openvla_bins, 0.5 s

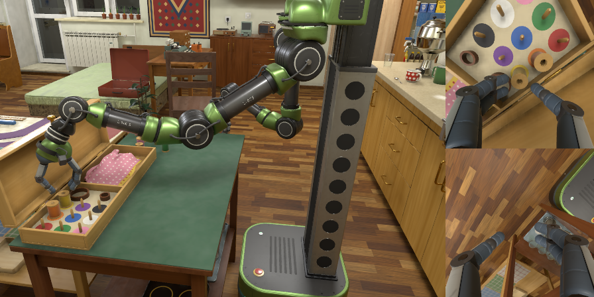R -7 -103 1807, -2 91 42, 56 36 -75, 50, tips 0 -34 146, 12 32 147, -12 33 147. L -472 111 984, -2 91 42, -82 23 -53, 36, tips 0 27 146, 12 -26 146, -12 -26 146. Base. Camera 1371, 1 -91 -42

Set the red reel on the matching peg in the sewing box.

128 128 128 128 128 128 101 128 128 128 128 128 128 128 128 128 145 106 154 128 139 134 71 128 128 128 128 128 128 128 127 128 128 128 128
